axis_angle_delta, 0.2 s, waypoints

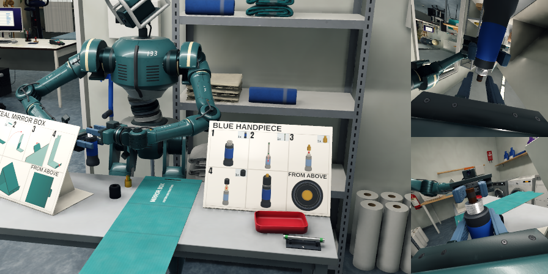R 433 -82 147, 43 90 0, 90 -43 0, 42. L 427 -90 202, -37 -93 0, 93 -37 0, 30. Base. Camera 2029 553 745, -94 -13 -32, -14 99 1

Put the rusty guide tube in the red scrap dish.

right position: 0.0 0.0 0.1; gripper: 3.2
left position: -0.3 -0.9 0.0; rotation: 0.68 -0.27 0.68 0.2
base: 0.0 0.0 0.0
